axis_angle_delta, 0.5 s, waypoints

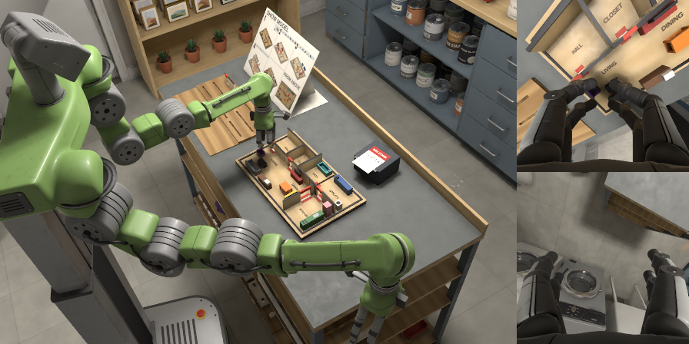R 624 -465 298, 0 0 -100, 76 64 0, 126, tips 18 -74 147, 18 74 147, -18 74 147, -18 -74 147. L 548 358 115, 0 -1 -100, -37 -93 0, 17, tips 18 16 146, 18 -16 146, -18 -17 147, -18 16 146. Base. Camera 349 -935 1353, 8 68 -73, 97 -22 -10

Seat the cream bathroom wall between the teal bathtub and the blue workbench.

right position: 0.0 0.1 0.0
left position: -6.9 18.8 0.1; rotation: 0.01 0.01 -1.00 34.5; gripper: 1.7; thumb: 0.0 0.0 0.0; index: 0.0 0.0 0.0; middle: 0.0 0.0 0.0; ring: 0.0 0.1 0.0
base: 0.0 0.0 0.0
